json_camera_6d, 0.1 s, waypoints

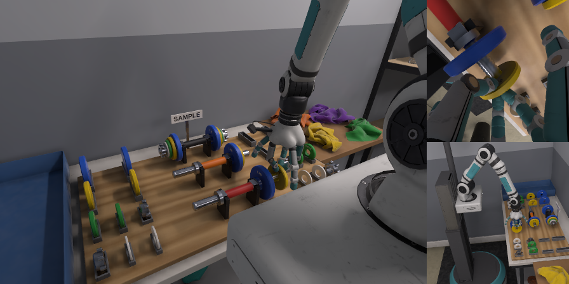R 202 74 749, -4 87 49, 88 -20 43, 8, tips 0 -13 146, 89 -29 145, 7 9 145, -6 10 146, -89 -29 145. Base. Camera 561, 1 -87 -50
{"arm": {"position": [0.202, 0.074, 0.749], "rotation": [-0.471, -0.446, 0.761, 0.881, -0.201, 0.427], "gripper": 0.008, "thumb": [0.000, -0.013, 0.146], "index": [0.089, -0.029, 0.145], "middle": [0.007, 0.009, 0.145], "ring": [-0.006, 0.010, 0.146], "little": [-0.089, -0.029, 0.145]}, "base": [0.000, 0.000, 0.000]}

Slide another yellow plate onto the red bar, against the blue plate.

{"arm": {"position": [0.194, 0.074, 0.745], "rotation": [-0.472, -0.442, 0.763, 0.881, -0.201, 0.428], "gripper": 0.016, "thumb": [0.000, 0.018, 0.122], "index": [0.089, -0.028, 0.146], "middle": [0.001, -0.015, 0.129], "ring": [0.001, -0.016, 0.128], "little": [-0.090, -0.029, 0.145]}, "base": [0.000, 0.000, -0.001]}
